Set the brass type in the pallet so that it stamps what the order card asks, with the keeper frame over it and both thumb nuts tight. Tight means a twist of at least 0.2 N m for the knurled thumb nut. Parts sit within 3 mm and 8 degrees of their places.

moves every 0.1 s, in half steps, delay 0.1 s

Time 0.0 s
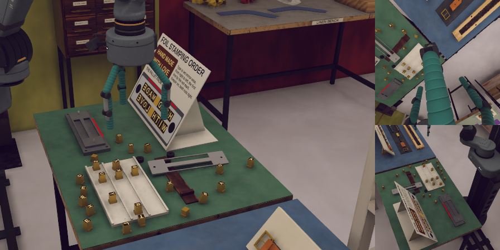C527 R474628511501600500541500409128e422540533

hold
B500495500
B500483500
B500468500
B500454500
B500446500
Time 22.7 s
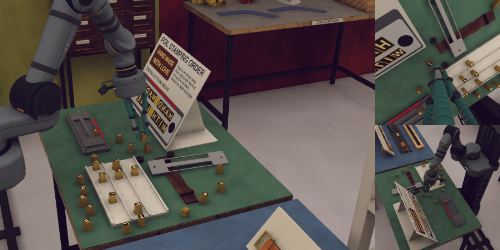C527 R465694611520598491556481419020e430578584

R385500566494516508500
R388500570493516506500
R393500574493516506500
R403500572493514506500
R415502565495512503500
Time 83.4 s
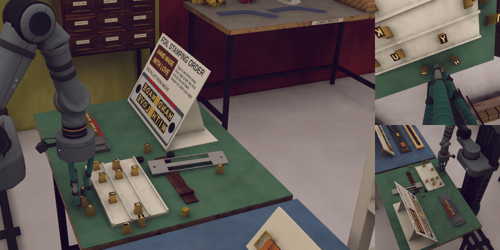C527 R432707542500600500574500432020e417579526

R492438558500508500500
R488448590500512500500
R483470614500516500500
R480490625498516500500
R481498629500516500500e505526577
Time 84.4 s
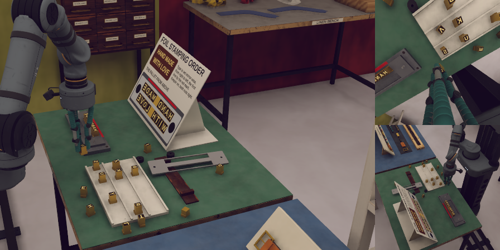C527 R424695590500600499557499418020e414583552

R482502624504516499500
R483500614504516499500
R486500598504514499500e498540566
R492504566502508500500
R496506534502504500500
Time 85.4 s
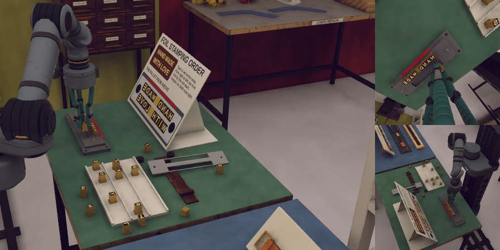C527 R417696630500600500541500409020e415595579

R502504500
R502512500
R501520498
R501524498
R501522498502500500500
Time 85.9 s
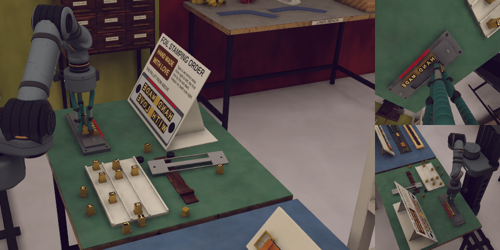C527 R418698630500600499541499409020e415597579

R500518498
R500514498
R500512498
R501510498
R501506498
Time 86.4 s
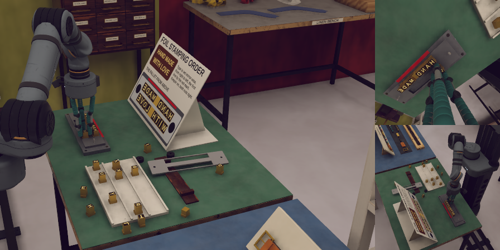C527 R418703629500600500541500409020e415599580

hold
hold
R501502498498500500515
R501502498498500500505
hold
hold
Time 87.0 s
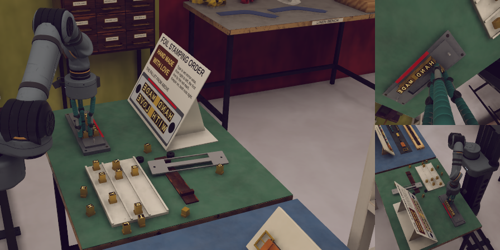C527 R418704629499600500541500409025e415599580

R498494500
R500484500
R500474500
R500466500
R508470498
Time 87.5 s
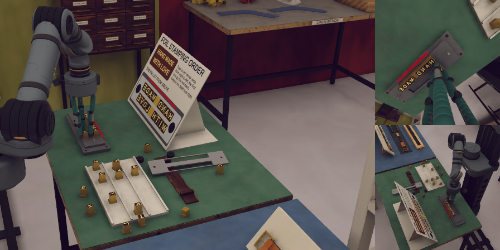C527 R418701629500600500541500409025e415597579

R521486495500496500500
R549498490500492500500
R582500481500486500500
R605500474500482500510
R614500469500480500500
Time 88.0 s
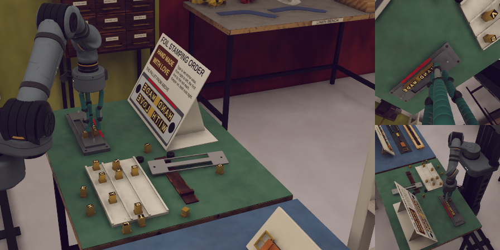C527 R428697627500600500546500411025e420595576

R618500468500478500500
R620500470500478500500
R612504472500480500500
R601506475500482498500e550522487
R576512481500486498500
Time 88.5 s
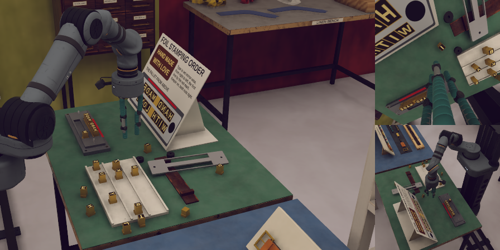C527 R457697620499600500561500421035e437597572

R545516489500492498500
R519516495
hold
hold
hold
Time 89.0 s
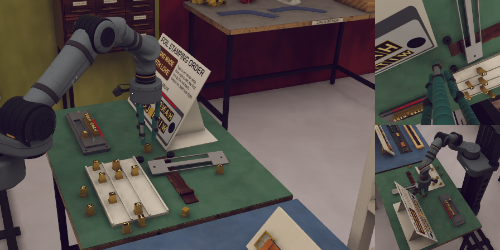C527 R471700616500600499568500427035e444601572

hold
hold
R498502500
hold
hold
hold
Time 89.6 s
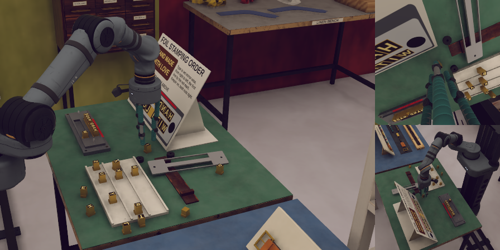C527 R471700616500600499568500427035e443601572

R500504502
R499512504
R499526504
R499534502502500500493
R500530500
R500518500500500500486
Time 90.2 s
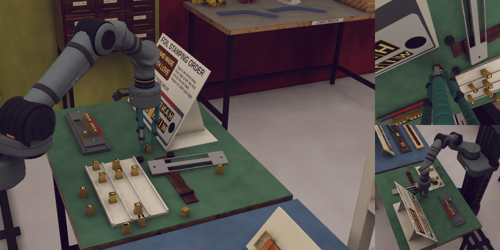C527 R471705617500600500568500427034e444604573

R500508500
hold
hold
R498498500500500500494
R490488502
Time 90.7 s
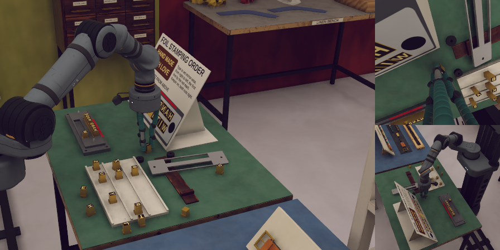C527 R471708617500600500568500427021e444605574

R477474508500504500500
R445452518500510500505
R412436528500514500500
R388448537500518500500
R376472540500522500500
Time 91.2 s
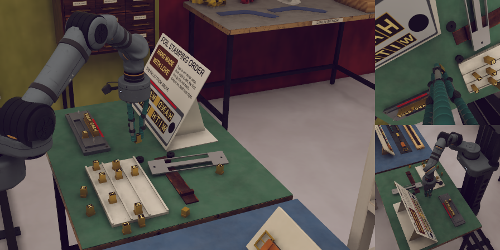C527 R459698620500600500563500422020e437598573

R372490540498522500500
R374498540498522500500
R384500538500520502500e444504522
R397500532500518502500e450512521
R429502522500512502500e466508513
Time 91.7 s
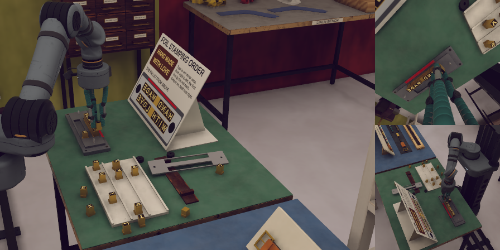C527 R426695630501600500546499411020e419595579

R464504513
R487504505500502502500
hold
hold
hold
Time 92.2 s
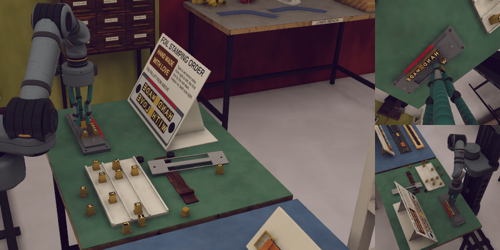C527 R416695634500600500541500409020e414596581

hold
R502504500
R502510500
R500516500
R500522500
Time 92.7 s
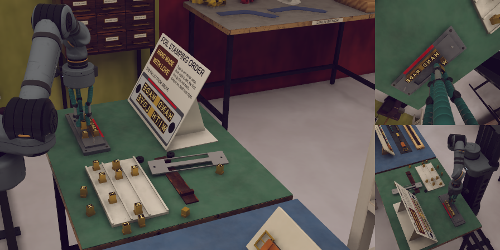C527 R416697634500600500541500409020e414597582

R501524498
R501522498
R501518498
R501516498
R501512498
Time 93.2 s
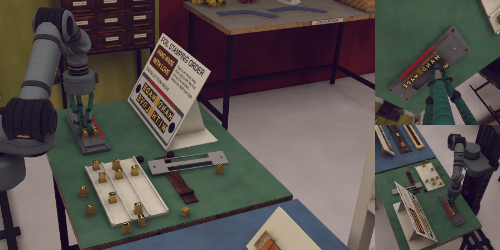C527 R416702633500600500541500409020e414600583

R500508498
R500504498
hold
R500500500
hold
R500500500500500500514
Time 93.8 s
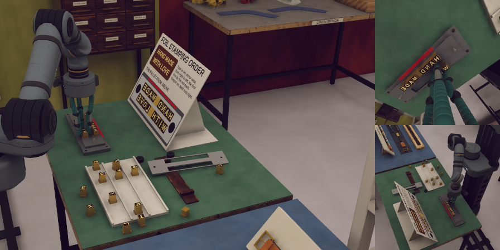C527 R416704633500600500541500409020e414601583

R500500500500500500505
hold
hold
R500498500
R500488500
R500478500
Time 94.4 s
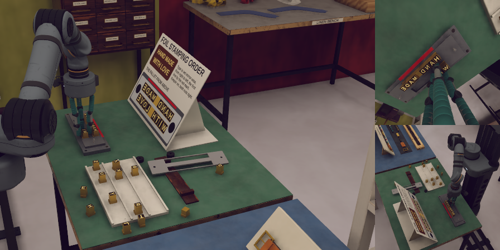C527 R416704633500600500541500409025e414601583

R500468500
R501464498
R511476485500506498500
R520492464500516498500
R535500435500528500500
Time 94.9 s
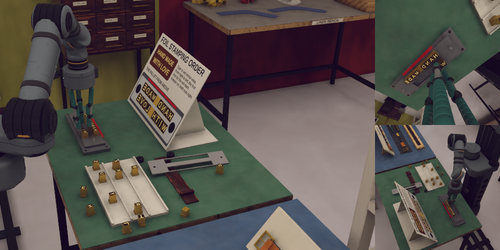C527 R417697632500600500540500408025e415596580

R549500409500538500505
R560498394500544500500
R561498390500546502500
R561500390500546500500
R561500390498548500500e513486422
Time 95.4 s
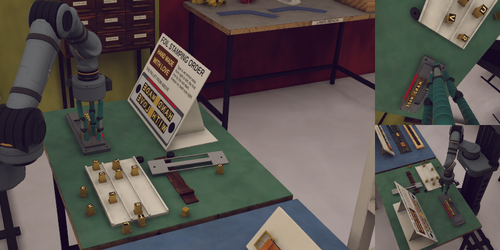C527 R429697611501600501510501400030e419589561

R560498388498548500500
R560500388498546500500
R563500389498546500500
R563500389498548500500
R562500387498548500500
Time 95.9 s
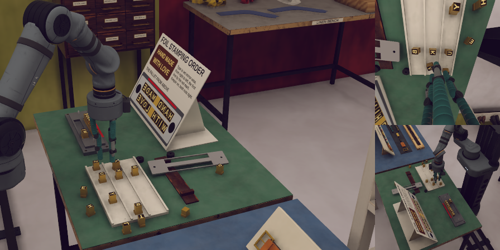C527 R447697578500600501462501407030e423585541

R560500388500546498500
R561500390500546498500
R560500388498546500500
R560500388498548500500e520508439
R561502390498546499500e518514442
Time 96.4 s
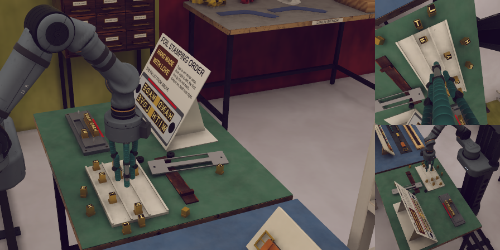C527 R463697551500600501429501430030e429584523

R555502399498542499500
R548502414498536499500
R533510444498524499500
R517516471500514498500
R506512490
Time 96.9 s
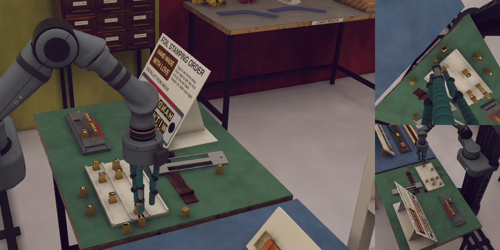C527 R478698524500600501407500463030e435587510

hold
hold
hold
R500506498
R500512498
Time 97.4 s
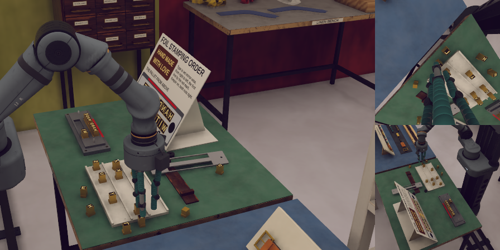C527 R479699523500600500406501465030e436588510

R500526498
R500534498498500500503
R500530498
R500518500500498500488
hold
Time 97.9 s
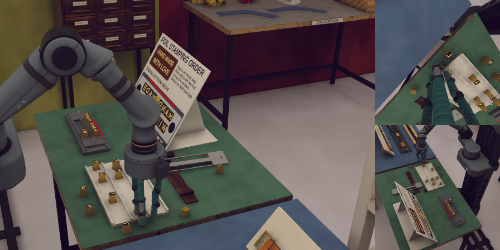C527 R479706522500600499406500465033e439592511

R500502498
hold
R500500500500500500494
R500490500
R500476500
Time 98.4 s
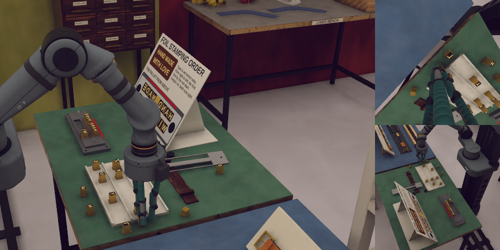C527 R479707522500600500406500465021e439592510

R499454502500500500505
R495438512500496500500
R482448534500486500500
R468470560500476502500
R454488588499466502500e472488544
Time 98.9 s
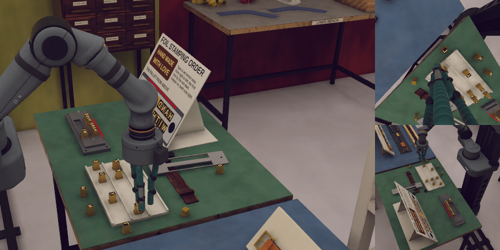C527 R477695525501600500408501461020e433585511

R446496604498458500500e470494553
R439500610500456500500
R438500613502456501500
R440500612502456501500
R440500612500454502500
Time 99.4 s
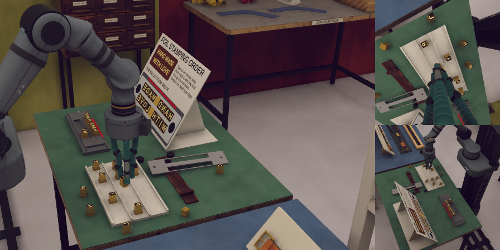C527 R462694552501600499429500430020e426583525

R440500612500454502500
R440500612500456502500
R440500612502456501500
R439500610502454501500
R437500611502456501500e485520570
